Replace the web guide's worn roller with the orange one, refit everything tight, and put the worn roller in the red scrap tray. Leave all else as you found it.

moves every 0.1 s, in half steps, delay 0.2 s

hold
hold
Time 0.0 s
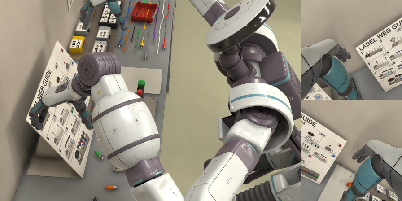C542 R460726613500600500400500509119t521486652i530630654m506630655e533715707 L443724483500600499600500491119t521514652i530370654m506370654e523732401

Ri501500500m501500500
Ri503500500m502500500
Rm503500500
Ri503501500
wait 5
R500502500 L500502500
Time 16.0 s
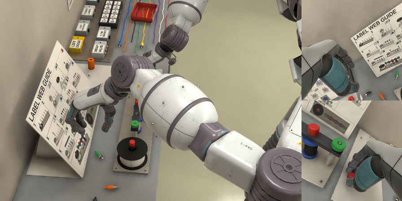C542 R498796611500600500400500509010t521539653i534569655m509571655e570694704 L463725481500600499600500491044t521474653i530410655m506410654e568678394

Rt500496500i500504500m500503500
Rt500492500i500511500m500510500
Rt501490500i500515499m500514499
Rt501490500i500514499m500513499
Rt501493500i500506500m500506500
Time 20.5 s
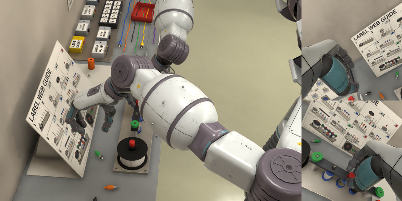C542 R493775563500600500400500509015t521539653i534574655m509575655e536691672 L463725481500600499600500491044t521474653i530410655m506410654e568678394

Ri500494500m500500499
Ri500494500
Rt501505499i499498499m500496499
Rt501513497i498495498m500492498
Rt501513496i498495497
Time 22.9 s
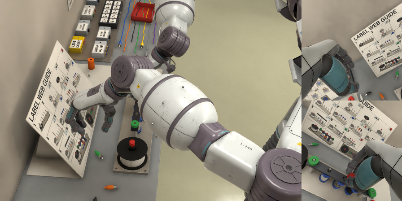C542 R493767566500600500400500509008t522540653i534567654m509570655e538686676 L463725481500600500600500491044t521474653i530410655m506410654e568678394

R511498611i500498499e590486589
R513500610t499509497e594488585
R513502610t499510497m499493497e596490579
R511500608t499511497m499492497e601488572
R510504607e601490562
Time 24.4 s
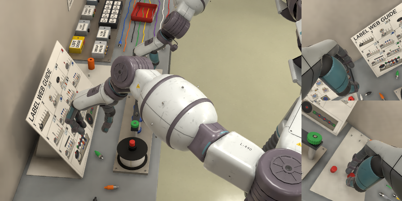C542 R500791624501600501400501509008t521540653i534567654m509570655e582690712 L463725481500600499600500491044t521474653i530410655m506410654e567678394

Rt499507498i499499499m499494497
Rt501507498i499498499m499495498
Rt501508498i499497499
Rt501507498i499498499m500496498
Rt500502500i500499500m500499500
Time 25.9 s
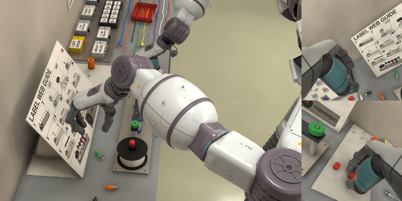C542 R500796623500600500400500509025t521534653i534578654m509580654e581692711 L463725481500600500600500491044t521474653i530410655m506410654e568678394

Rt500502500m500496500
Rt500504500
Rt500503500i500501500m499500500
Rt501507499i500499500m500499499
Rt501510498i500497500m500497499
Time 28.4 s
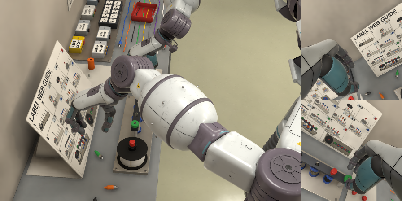C542 R496766587500600500400500509029t521533653i533582654m509582654e553683693 L463725481500600499600500491044t521474653i530410655m506410654e567678394

R502544491
R502532501
R500516503
hold
hold
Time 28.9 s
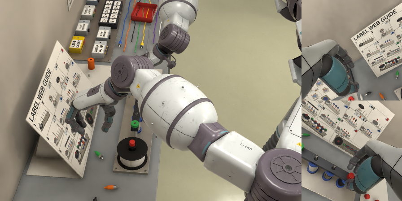C542 R495774577500600500400500509029t521533653i533582654m509582654e546689684 L463725482500600499600500491044t521474653i530410655m506410654e567678394

hold
Rt500503500m500499500
Rt500506500i500496500m500496500
hold
Rt500505500i500496500m500496500
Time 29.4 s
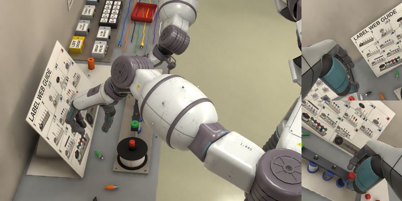C542 R495775577500600500400500509028t521534653i533582654m509582654e546690685 L463725481500600500600500491044t521474653i530410655m506410654e568678394

Rt500504500i500496500m500496500
Rt500504500i500496500m500496500
Rt500499500i500496500m500496500
Ri500496500m500496500
Ri500496500m500496500
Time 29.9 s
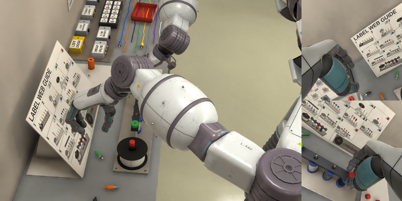C542 R495775577500600500400500509015t521540654i533576654m509576654e546690685 L463725481500600500600500491044t521474653i530410655m506410654e568678394

Ri500496500m500499500
Ri500495500m500501500
Rt500506498i500498499m500498499
Rt501516495i499494497m500493497
Rt501517495m500492497
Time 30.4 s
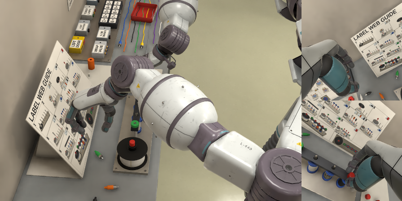C542 R495775577500600500400500509013t521539654i534570655m509573655e546690685 L463725481500600499600500491044t521474653i530410655m506410654e568678394

Rt501513496
R500498500t501515496i498494498m499492497
R500496500t501518494i498493497m499491496
hold
R500494500t502519494i498491497m500490496
R500492500t502522493i498490497m499488495
Rt502524491i498488496m499487494
R500492500t502525490m499486493
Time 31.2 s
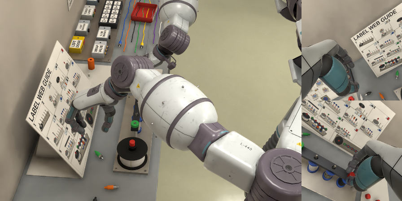C542 R495775577500600500400500509008t522543653i533570654m509572654e546690685 L463725481500600500600500491044t521474653i530410655m506410654e568678394

R500496500t502523492i498490496m500488494
Rt501516495i498493497m500490495
hold
hold
hold
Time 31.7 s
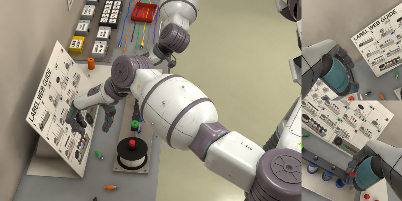C542 R495773577500600500400500509007t522543653i534568654m509572655e546689685 L464725481500600499600500491044t521474653i530410655m506410654e568678394

R502476501t500516495i499495498m499491496e499480502
R503456510t500513496i499496499m500493497e505468509
R503458541t500512497i499497499e533468536
R508480577t499509497i499498499m500494497e563480562
R510492603e584484577
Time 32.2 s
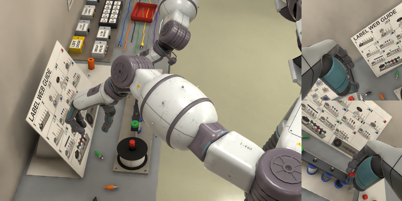C542 R495769578500600500400500509007t522543653i533569654m509572654e546685686 L463725481500600500600500491044t521474653i530410655m506410654e568678394

R511498611t499507498m499495498e593486579
R511500611t499508497m500494497e598488573
R511500608t499509497m500493497e600490567
R511498606t500510497e602490561
R511502606e601494552
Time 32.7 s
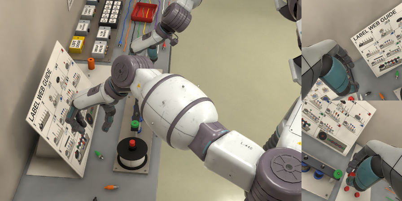C542 R497766602500600500400500509008t522542653i533569654m509572654e567681704 L464725482500600499600500491044t521474653i530410655m506410654e568678394

R509510604e598494547
R509522601e590500538
R508546580e564510525
R503564554e534518512
R500578526t499509498e506526499
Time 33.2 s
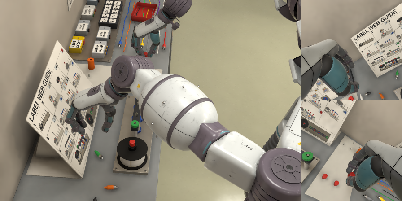C542 R500768629500600500400500509008t522542653i533569654m509572654e592680717 L464725481500600500600500491044t521474653i530410655m506410654e568678394

R500586510t499506499i500499500m500495498e488528493
R499582502t499507498e479528491
R500576500t499508498m500494498e479528491
R501556498t499509497i500498499m499493497e485524493
R500534500e491514495
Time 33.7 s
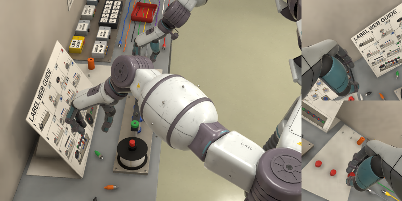C542 R501788637500600500400500508009t522542653i533570654m509572654e594686717 L463725481500600500600500491044t521474653i530410655m506410654e568678394

R503518500t499506499i500499500m500494498
R500506500t499505499
Rt499506499
Rt499506498m499494497
R500500500t499508498
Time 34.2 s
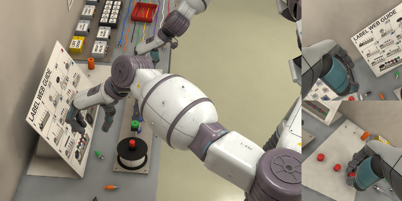C542 R501796637500600500400500509009t522542653i534570654m509572655e591689716 L464725481500600499600500491044t521474653i530410655m506410654e567678394

hold
hold
hold
Rt499506498
Rt500503499m500498499
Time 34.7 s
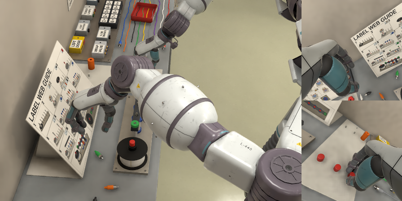C542 R501796636500600500400500509009t521542653i534570654m508572654e591689716 L463725481500600499600500491044t521474653i530410655m506410654e567678394

Rt500499500i500501500m500501500
hold
Rt500499500i500501500
Rt500499500i500501500m500501500
Rt500497500i500503500m500502500
Rt500493500i500508500m500506500
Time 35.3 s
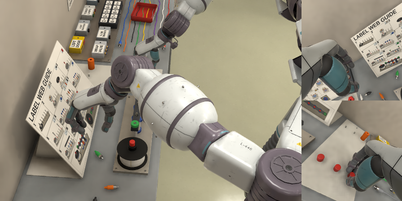C542 R501796637500600500400500509012t522540653i534571654m508574655e591689716 L463725481500600499600500491044t521474653i530410655m506410654e568678394

Rt500489500i500512500m500509500
Rt500489500i500513500m500511500
hold
Rt500497500
Rt500499500m501502500
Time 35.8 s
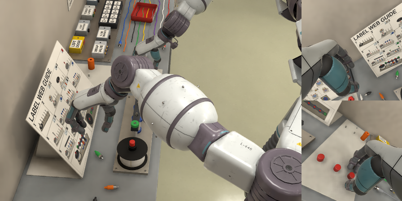C542 R501796636500600500400500509036t521529653i534585654m508585655e591689716 L463725481500600499600500491044t521474653i530410655m506410654e567678394

Rt500501500
Rt500501500
R500482500
R500458500
R500434497
R501420493
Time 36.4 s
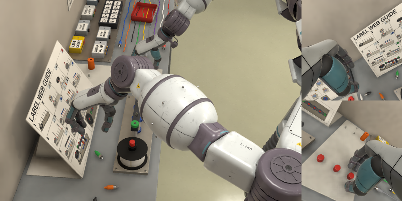C542 R501794636500600500400500509039t521528653i534587654m509588655e592689716 L463725482500600499600500491044t521474653i530410655m506410654e567678394

R501416480e505468504
R498418468e488468498
R494430447e466476488
R493444428e446486481
R488460412e424492468
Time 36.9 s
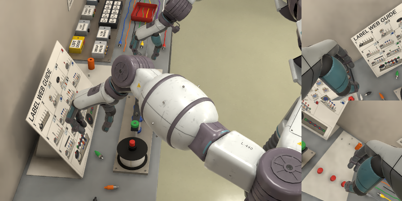C542 R500773632499600500400499509039t521528653i534587654m509588655e594682718 L464725482500600499600500491044t521474653i530410655m506410654e568678394

R491480399e405498455
R489492392e395504445
R487496390e393508438
R489500392e397512431
R490500390e400512426
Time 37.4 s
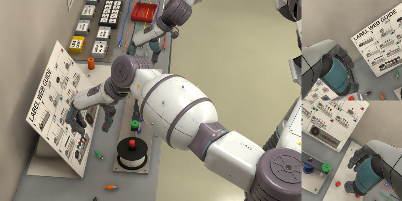C542 R498766607500600500400500509039t521528653i534587654m509588655e574680709 L463725481500600499600500491044t521474653i530410655m506410654e567678394

R490498390e405510420
R490500390e409512415
R490500390e416514410
R487500390e419514405
R490500390e425512402
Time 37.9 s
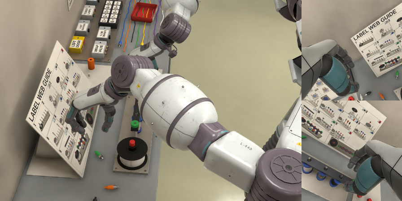C542 R495766579500600500400500509039t521528653i534587654m509588655e549683689 L463725482500600499600500491044t521474653i530410655m506410654e567678394

R490502390e431514400
R489498392e438512398
R489500394e446512401
R494518421
R496538453
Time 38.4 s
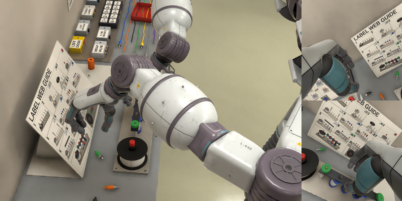C542 R492766551500600500400500509039t521528653i534587654m509588655e530686664 L463725481500600499600500491044t521474653i530410655m506410654e567678394

R498542483
R500534497
R499518502
hold
hold
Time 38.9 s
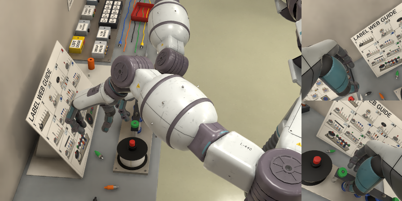C542 R491774542500600500400500509039t521528653i534587654m509588655e525693652 L463725482500600499600500491044t521474653i530410655m506410654e567678394

R500500500502500501500
hold
hold
R519498502e500494503
R535498497e500498500
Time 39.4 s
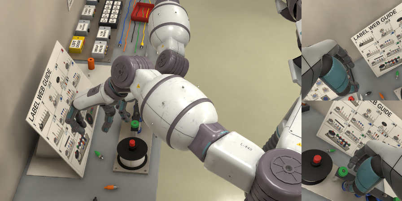C542 R491775542500600500400500509039t521528653i534587654m509588655e525694652 L463725481500600500600500491044t521474653i530410655m506410654e568678394

R531500471e490504474
R515502443e479510443
R501502419i500496500e474510426
R491502419i500489499e476510427
R459500449i499491499e487500459
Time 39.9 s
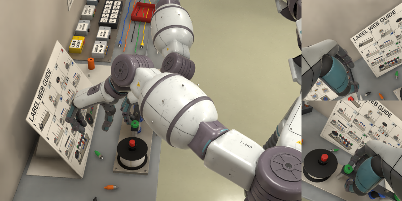C542 R496774536499600500401499510044t521528653i534597655m509589655e523694648 L463725482500600499600500491044t521474653i530410655m506410654e567678394

R432500492i500498500m500491498e497494495
R440494537i500501500m500497499e510488533
R476500560i500502500m500499500e517492556
R499500568m500501500e522492566
R511502570500500500500e523492564
